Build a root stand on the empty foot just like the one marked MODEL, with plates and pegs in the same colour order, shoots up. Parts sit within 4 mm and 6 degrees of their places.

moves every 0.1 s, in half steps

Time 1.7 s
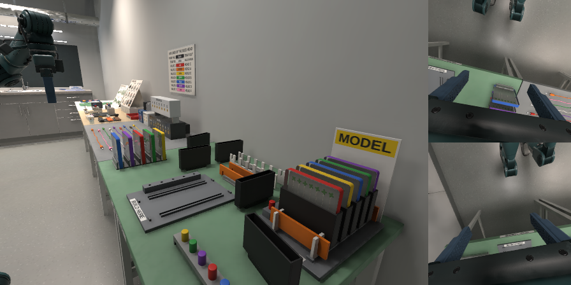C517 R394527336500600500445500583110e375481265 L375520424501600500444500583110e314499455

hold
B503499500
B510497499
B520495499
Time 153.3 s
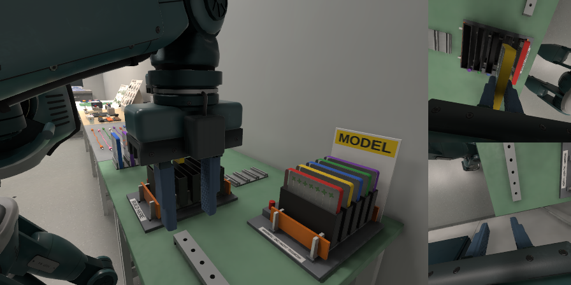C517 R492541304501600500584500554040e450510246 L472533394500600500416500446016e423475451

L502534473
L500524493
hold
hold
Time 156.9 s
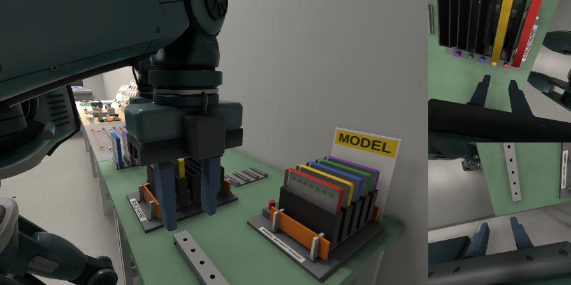C517 R492541304501600500584500554040e450510246 L455548410501600500416501446035e412479468

L427506575
L428508574e416504559
L428508574e411508552
L430506575e403516549
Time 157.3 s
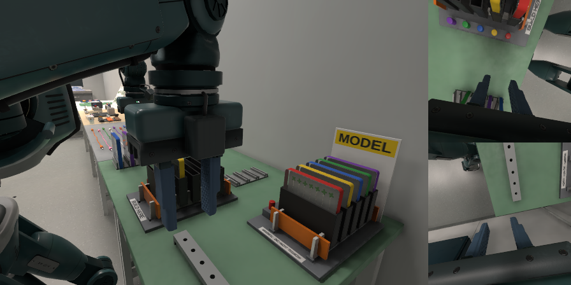C517 R492542304501600500584500554040e450509246 L439549426501600500416501446035e393481481

L430506575e396522545
L428506574e391528538
L428506574e385534529
L430506575502502501500e380542522
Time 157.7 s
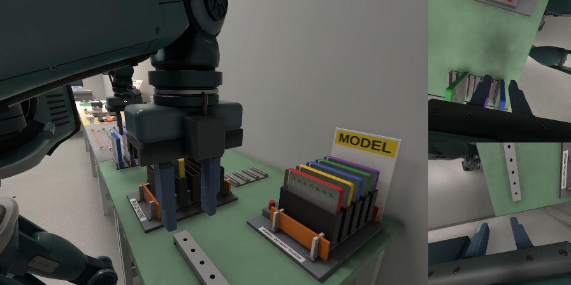C517 R492542304501600500584500554040e450509246 L424550443501600500415501447035e368487490

L430506575e380548510
L430506575e380550498
L432508571
L438508565
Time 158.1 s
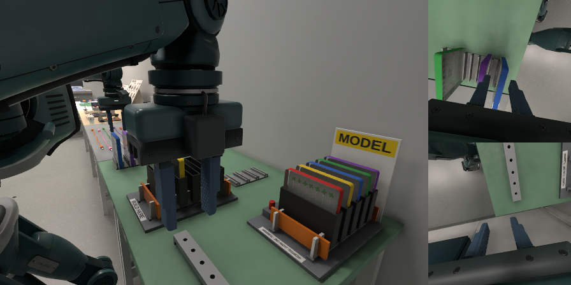C517 R492541304501600500584499554040e450510246 L409552459501600500415501447035e342499490

L451512550
L467514536
L483510520
L496504507500500500500
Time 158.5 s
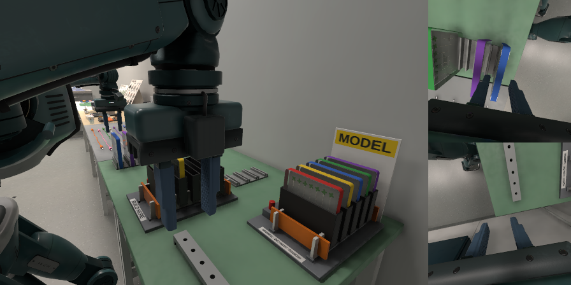C517 R492541304501600500584500554040e450510246 L403554465501600501415501447035e330506487

hold
hold
L502512501
L501528503499500502500
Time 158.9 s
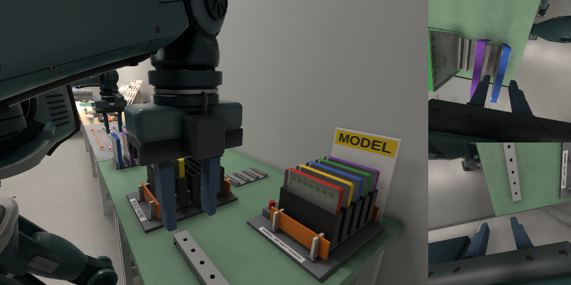C517 R492541304501600500584500554040e450510246 L403556465501600500415501447035e330507486

L499536502
L500538500
L501534498
L500528500500500500494
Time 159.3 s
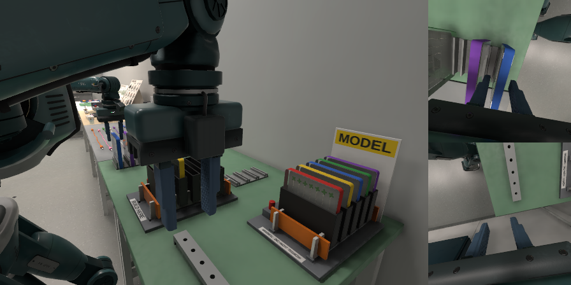C517 R492541304501600500584500554040e450510246 L403564465500600500415500447035e330508487

L500518500
L500510500
hold
hold
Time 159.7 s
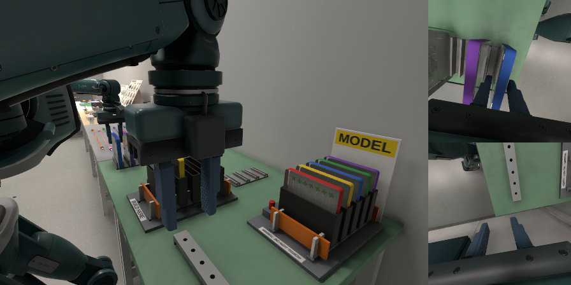C517 R492541304501600500584500554040e450510246 L403566465500600500415500447029e330508487

L500500500500500500471
hold
hold
hold
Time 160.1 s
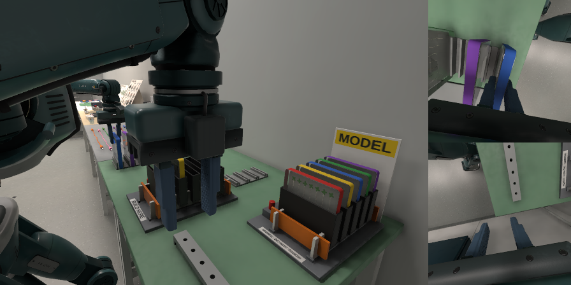C517 R492541304501600500584500554040e450510246 L403566465500600500415500447016e330508487

L500496500
L500480500
L500460500
L500450500
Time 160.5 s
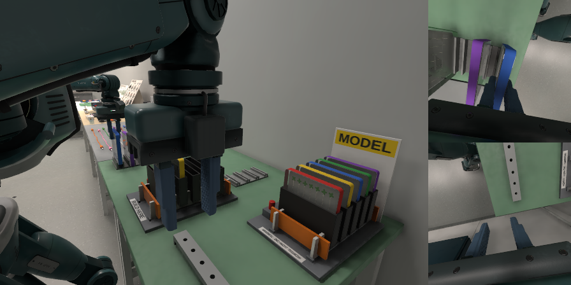C517 R492541304501600500584500554040e450510246 L403560465500600500415500447016e330508487

L500444500
L500434500500500500500
L502422501
L507410497
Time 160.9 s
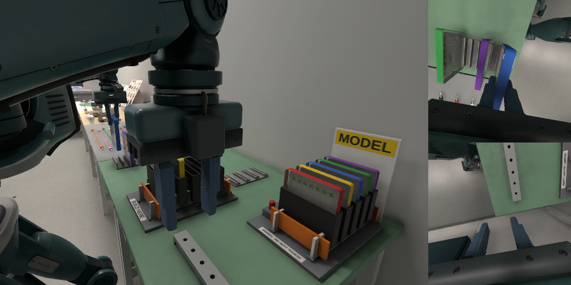C517 R492541304501600500584500554040e450510246 L403544465500600500415500447016e331505487

L517406491e533450508
L540418480e557434510
L563436465e577428511
L580468455e592430506
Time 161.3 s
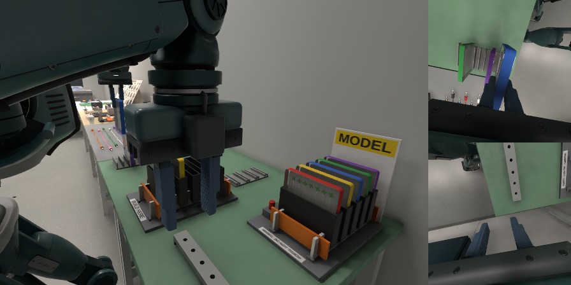C517 R492541304501600500584500554040e450509246 L413528459500600500415500447016e343492489

L590492451
L591504449
L591508449
L590510447
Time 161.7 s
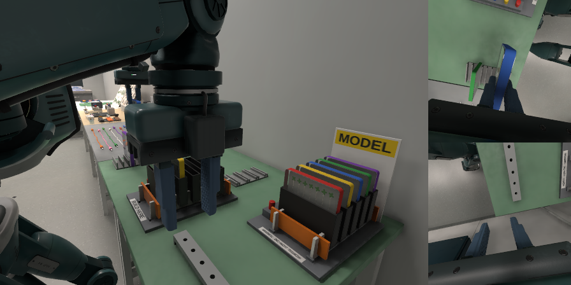C517 R492541304501600500584500554040e450510246 L433529448499600500415499447016e366481488

L589512444501500498500
L587512440e599472466
L583510435e595476459
L578510432e590484454
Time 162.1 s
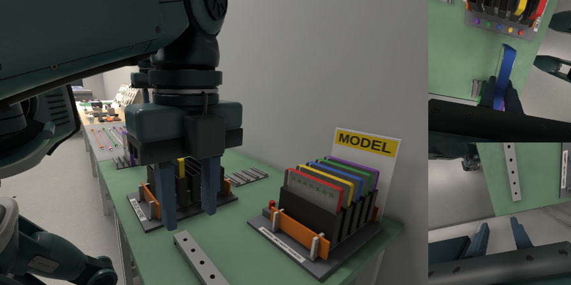C517 R492541304501600500584500554040e450509246 L451531434499600500415500447016e388475480

L575510428
L573510425
L568510422
L565510418
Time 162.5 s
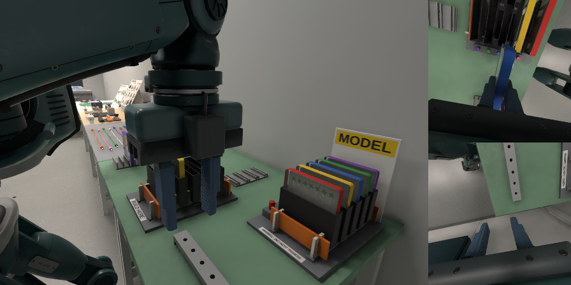C517 R492541304501600500584500554040e450510246 L466533417499600500415500447016e408474468

L562510416
L558512418499498497500e563502426
L554512425
L544514442
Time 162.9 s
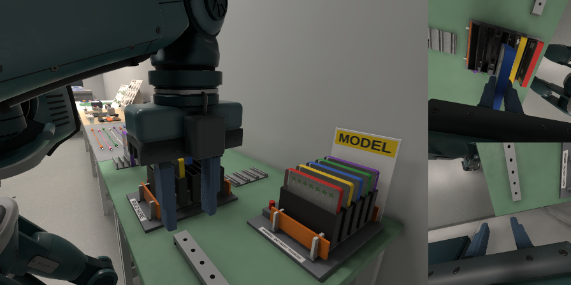C517 R492541304501600500584500554040e450510246 L478536399500600500415500447016e422475452

L530516462
L515510483
hold
L500500500
hold
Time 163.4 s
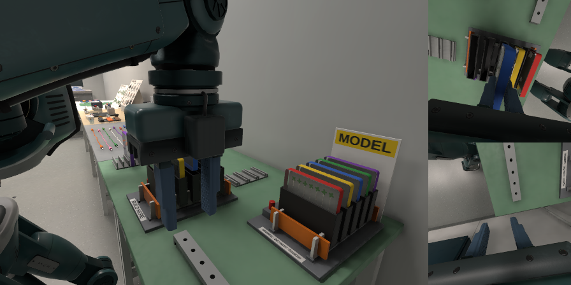C517 R492541304501600500584500554040e450510246 L481538395500600500416500447016e426476447

hold
hold
L502504501
L502510501
L500512500
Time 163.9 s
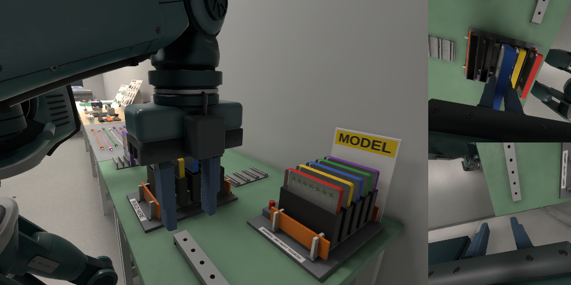C517 R492541304501600500584500554040e450510246 L481539395500600500416500446016e426477447

L499510502
L499510502
L500510500
L500508500
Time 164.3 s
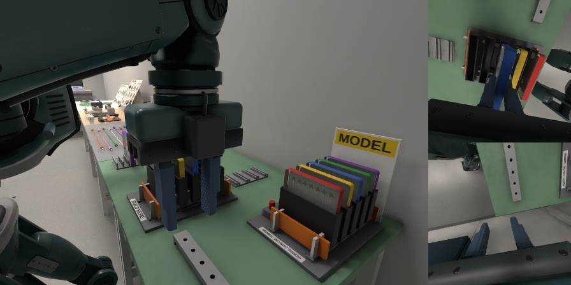C517 R492541304501600500584500554040e450510246 L481541396501600500416500446016e426478447

hold
hold
hold
L500516500
L500534500
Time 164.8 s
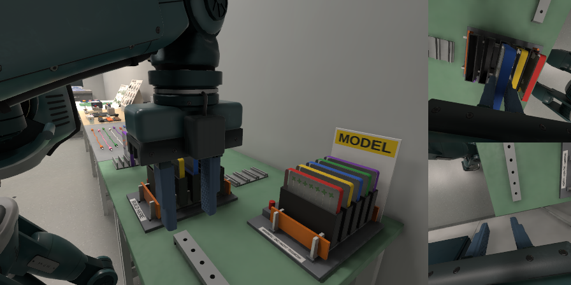C517 R492541304501600500584500554040e450510246 L481543396501600500416500446016e426479448

L500548500
L500554500
L498554499
L500546500
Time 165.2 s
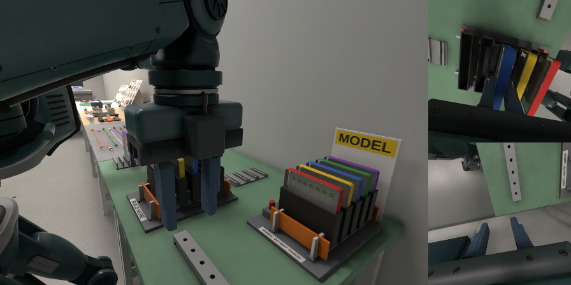C517 R492541304501600500584500554040e450510246 L481554396500600500415500447016e428484448

L500532500
L500522500500500500515
L500510500500500500511
hold
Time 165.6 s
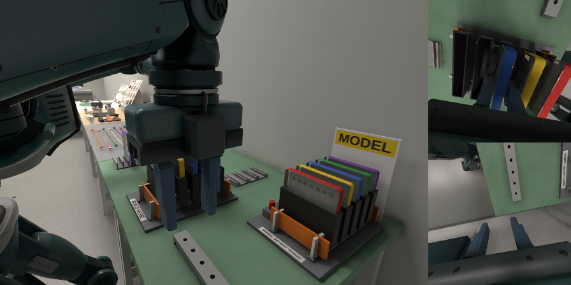C517 R492541304501600500584500554040e450510246 L481559396500600500415500447028e429487448

hold
L500496500
L500480500
L500460500
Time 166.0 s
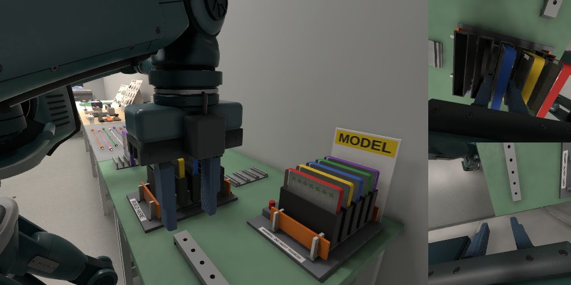C517 R492541304501600500584500554040e450510246 L481558396500600500415500447027e429486448

L500448500
L497448505e489470498
L486464527
L471484553
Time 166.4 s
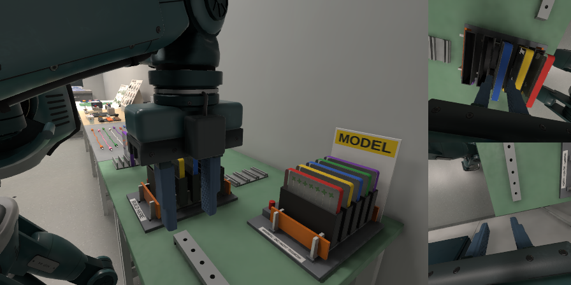C517 R492541304501600500584500554040e450509246 L480548398501600500416501447027e426480450

L458496575
L450502584500500500508
L449504586
L450506589
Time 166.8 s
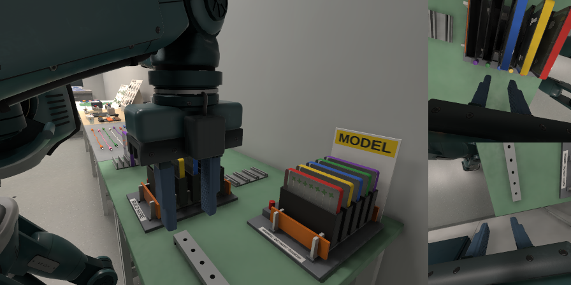C517 R492541304501600500584500554040e450509246 L470547416501600500416501446035e414479466

L450506589e432500560
L450506589
L449506586
L448506588
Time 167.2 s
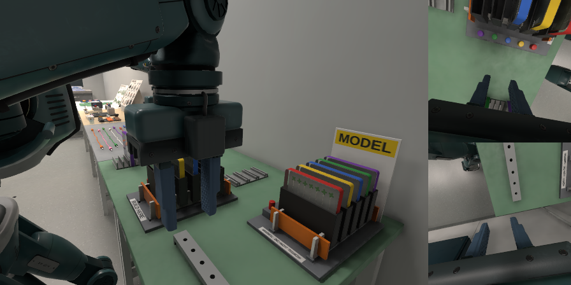C517 R492541304501600500584499554040e450509246 L459549435501600500416501446035e398481479

L450506589
L451506587e421514535
L451506587501502503500e423514528
L449506586e422520526
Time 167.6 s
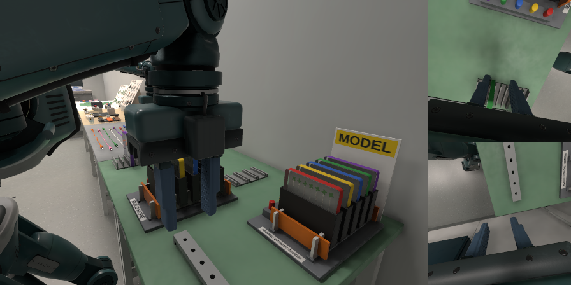C517 R492541304501600500584500554040e450510246 L448550455501600500415500447035e380484487

L451506587500500500500e422524521
L451506587e424522515
L453508584
L456510578
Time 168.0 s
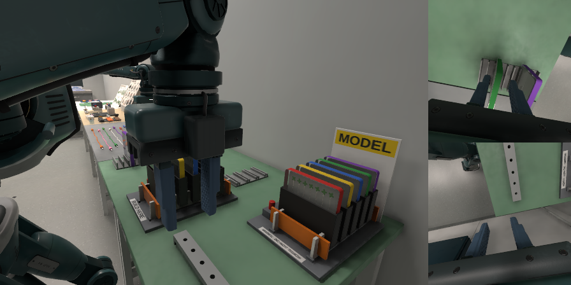C517 R492541304501600500584500554040e450510246 L437551474501600500415501447035e363490491

L464512560
L476514540
L489510519
hold
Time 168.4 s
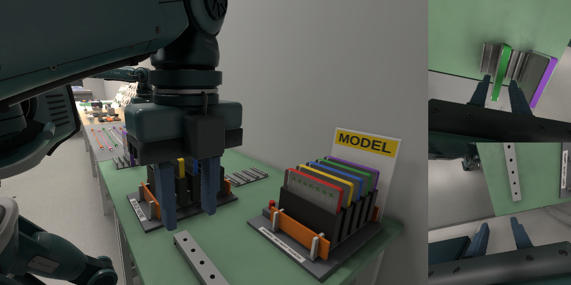C517 R492541304501600500584500554040e450510246 L431554483501600500415500447035e356494492

hold
hold
L500512500
L500528500
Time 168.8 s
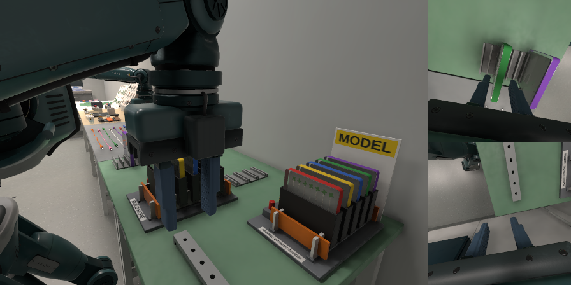C517 R492541304501600500584500554040e450510246 L431556483500600500415501447035e356494492

L500538500
L501538498501502498500
L498534499
L498528499500500500494
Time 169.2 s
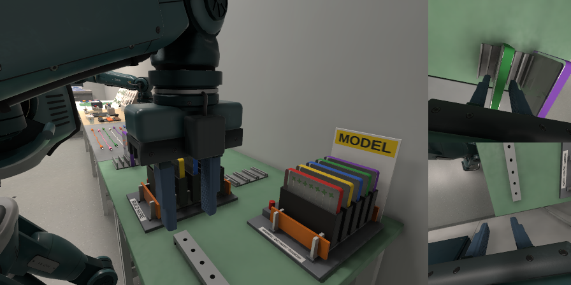C517 R492541304501600500584500554040e450510246 L431564483501600501415501448035e357497492

L500520500
L502510501
L500504500
hold
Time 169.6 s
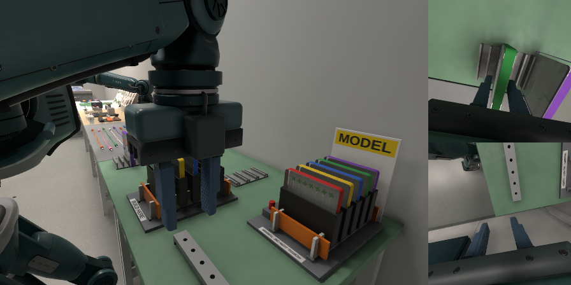C517 R492541304501600500584500554040e450510246 L431566483501600500415501448029e357497492

L500500500500500500471
hold
hold
hold
L500496500
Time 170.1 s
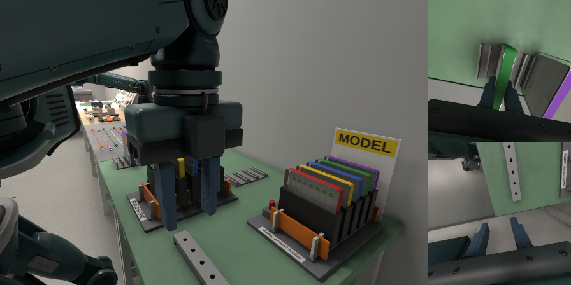C517 R492541304501600500584500554040e450510246 L431566483501600500415501448016e357497492

L500478500
L500460500e498482496
L501450498
L504448493
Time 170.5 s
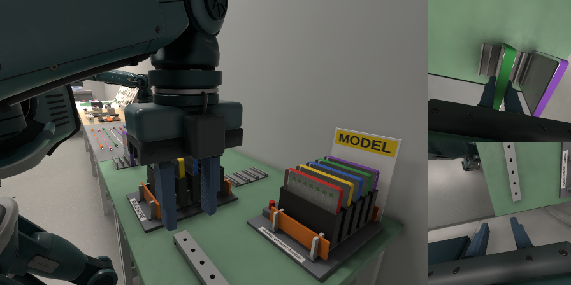C517 R492541304501600500584500554040e450510246 L431559483501600501415501448016e357495492

L522456471
L539464446
L553470427
L558472418e576462485
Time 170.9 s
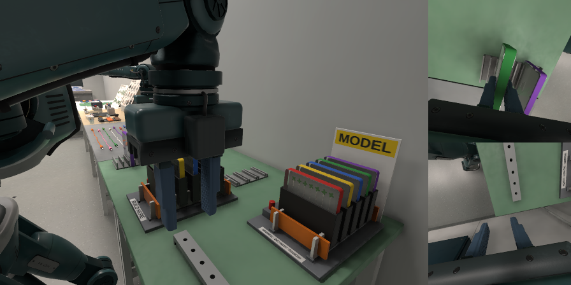C517 R492541304501600500584500554040e450510246 L439550473501600501415501448016e366489491

L559474416
L561472417
L561474417500498500500
L562474416
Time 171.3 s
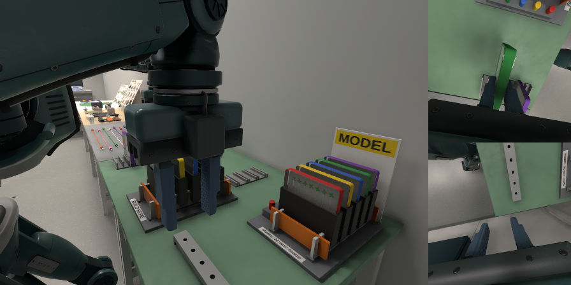C517 R492541304501600500584500554040e450510246 L452544454500600501415501447016e384482485

L560474415e579470457
L560472415e576470450
L561472417e574478446
L561474417e571484442
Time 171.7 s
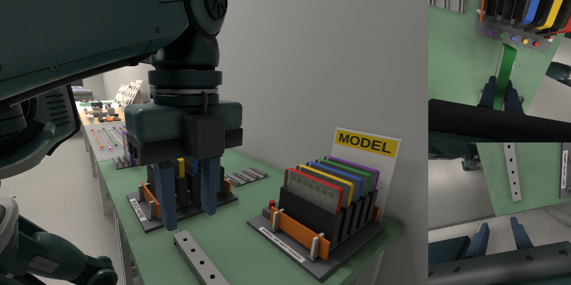C517 R492541304501600500584500554040e450510246 L465539435500600501415500447016e401476474

L561474417e569486439
L559472416e566488432
L559474416
L561478417
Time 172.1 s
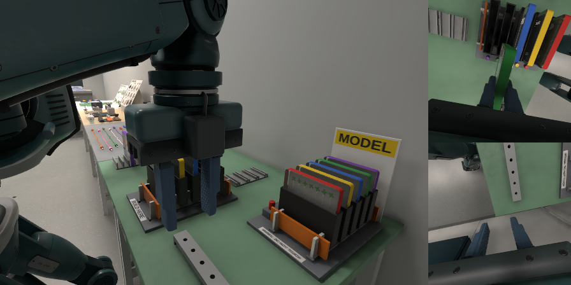C517 R492541304501600500584500554040e450510246 L478533417500600500415500447016e416474459

L559492421
L552508428
L534526450
L516536477
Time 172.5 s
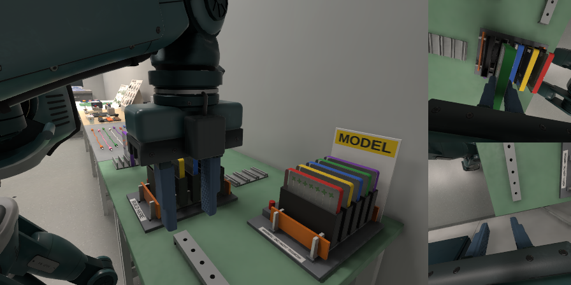C517 R492541304501600500584500554040e450510246 L489534401500600500415500447016e427477445

L506524494
L502508501
hold
hold
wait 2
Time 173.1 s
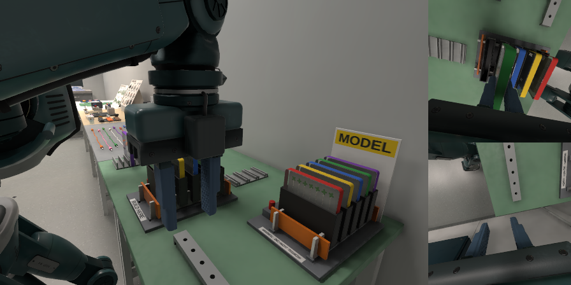C517 R492541304501600500584500554040e450510246 L490538401500600500415500447016e428479444

hold
L499498502
hold
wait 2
L500506500
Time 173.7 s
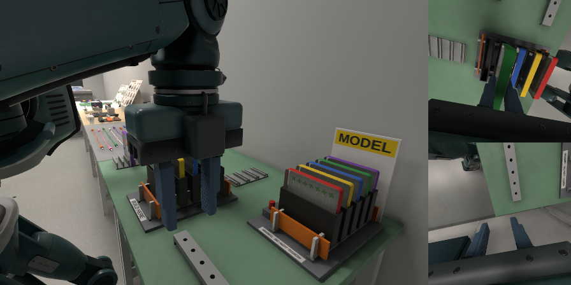C517 R492541304501600500584500554040e450510246 L490537401500600500415500447016e428479444

L499512502
L499512502
L499508502
L500510500
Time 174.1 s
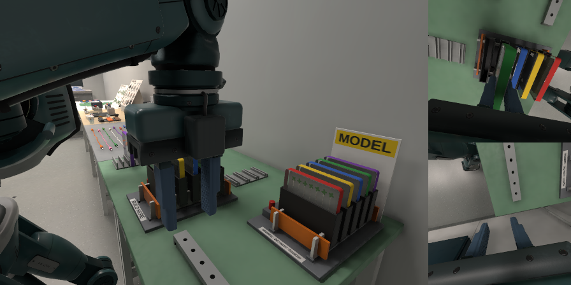C517 R492541304501600500584500554040e450510246 L489540401500600500415500447016e428480445

L500512500
hold
hold
hold
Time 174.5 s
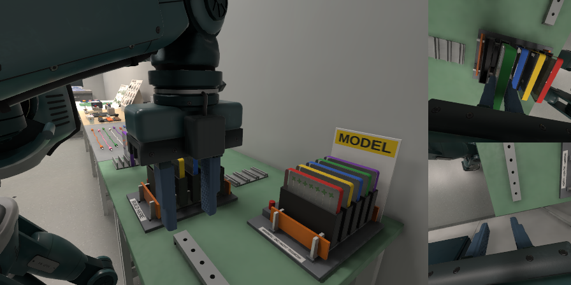C517 R492541304501600500584500554040e450510246 L489541401500600500415500447016e428480445

L500518500
L500536500
L500550500
L500554500e507518500
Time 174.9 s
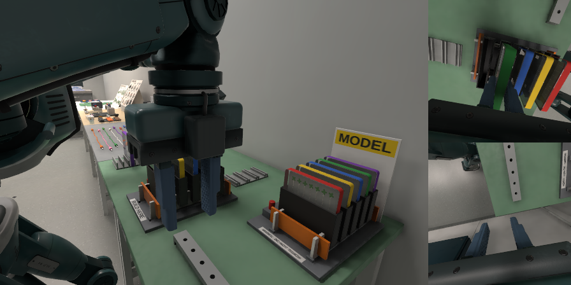C517 R492541304501600500584500554040e450510246 L490550401500600500415500447016e429483446

L500552500
L500546500
L500534500
L500522500500500500514
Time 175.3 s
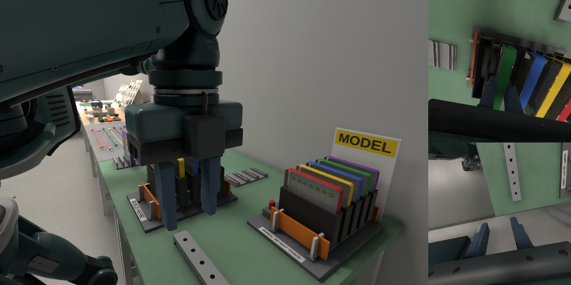C517 R492541304501600500584500554040e450510246 L490559401500600500415500447016e431487446

L500510500500500500511
hold
hold
L500496500
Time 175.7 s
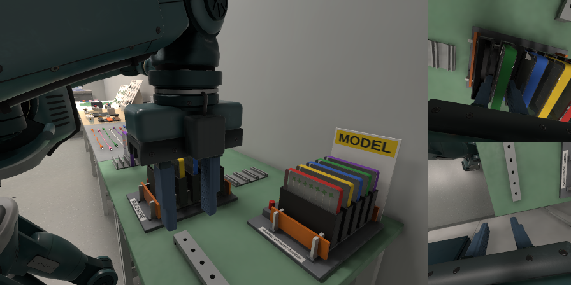C517 R492541304501600500584500554040e450510246 L490559401500600500415500447027e431488446

L500478500
L500460500
L500448500
L495446504
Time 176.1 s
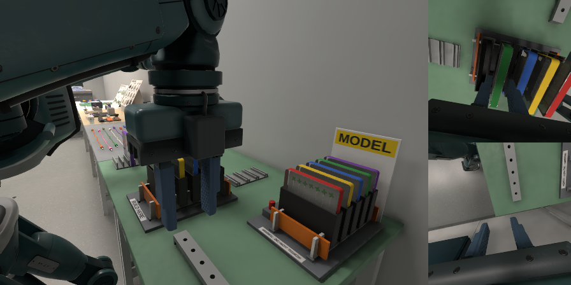C517 R492541304501600500584500554040e450510246 L489550401500600500415500447027e430485446

L474464524
L450484545
L434498561
L425502567500500500508e437478574
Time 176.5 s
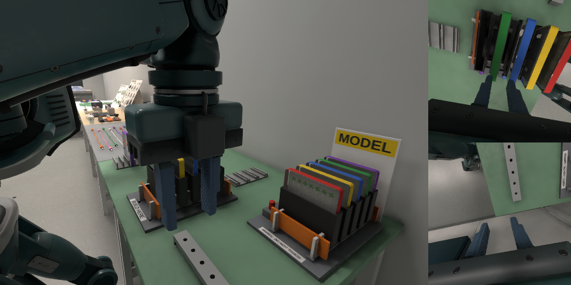C517 R492541304501600500584500554040e450510246 L478547412501600500415501447027e422480456

L420506569
L420506569
L421508570
L423506571
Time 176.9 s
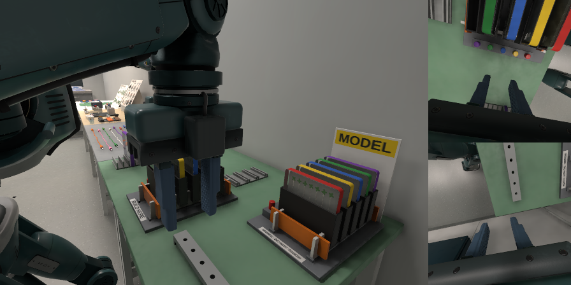C517 R492541304501600500584500554040e450509246 L461548427501600500415501447035e405478472

L421506570
L421506570e409504548
L421506570
L422506568
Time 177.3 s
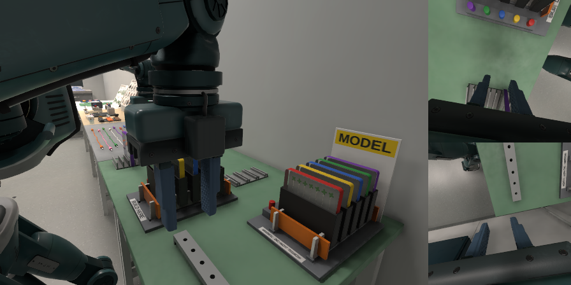C517 R492541304501600500584500554040e450510246 L444550443501600500415501447035e385479484

L421506570
L423506571500500500500
L421506570e389534518
L422506568
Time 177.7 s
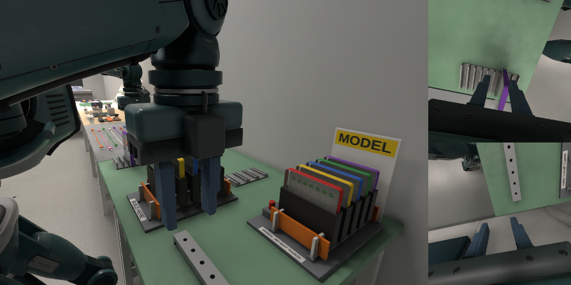C517 R492541304501600500584500554040e450509246 L427551458502600500415501447035e361487490

L426508565
L431510561
L445514549
L463514534
